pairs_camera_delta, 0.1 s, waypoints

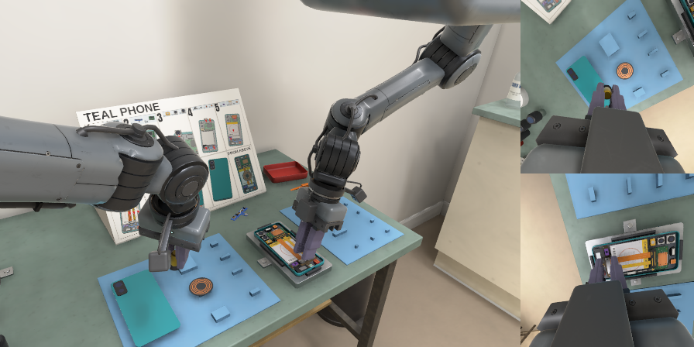R 91 157 723, -25 91 33, -56 -41 72, 15. L -143 140 599, -16 70 70, 96 27 -5, 14. Base. Camera 521, 4 -88 -47

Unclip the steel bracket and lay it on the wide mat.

R: position x=-1 y=+0 z=+0 | L: position x=-5 y=+2 z=-5 rotation rx=-0.8 ry=+1.7 rz=-3.5 grip=-14 | base forward=+0 left=+0 turn_left=+0.0
